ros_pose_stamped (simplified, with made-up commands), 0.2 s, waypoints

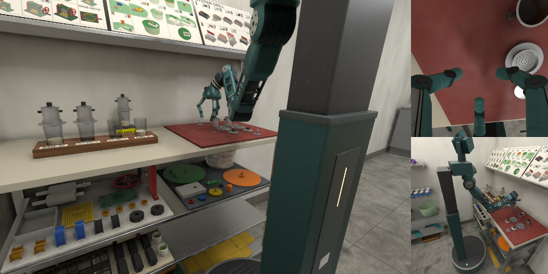R 525 -106 96, 6 6 -100, -71 -70 -8, 63, tips 0 -40 152, 34 20 152, -34 20 152. Base. Camera -342 496 266, 80 -54 -26, -55 -84 3
pose: {position: {x: 0.5249, y: -0.1061, z: 0.0957}, orientation: {x: -0.921, y: 0.386, z: -0.015, w: 0.039}}
gripper: {position: 0.0626}
thumb: {thumb_x: 0.0000, thumb_y: -0.0398, thumb_z: 0.1521}
index: {index_x: 0.0341, index_y: 0.0197, index_z: 0.1519}
middle: {middle_x: -0.0344, middle_y: 0.0199, middle_z: 0.1520}
base: {forward: 0.0000, left: 0.0000, turn_left: 0.000}

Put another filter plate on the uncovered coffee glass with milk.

pose: {position: {x: 0.5221, y: -0.1602, z: 0.0886}, orientation: {x: -0.917, y: 0.399, z: -0.013, w: 0.026}}
gripper: {position: 0.0631}
thumb: {thumb_x: 0.0000, thumb_y: -0.0400, thumb_z: 0.1522}
index: {index_x: 0.0344, index_y: 0.0197, index_z: 0.1520}
middle: {middle_x: -0.0348, middle_y: 0.0200, middle_z: 0.1521}
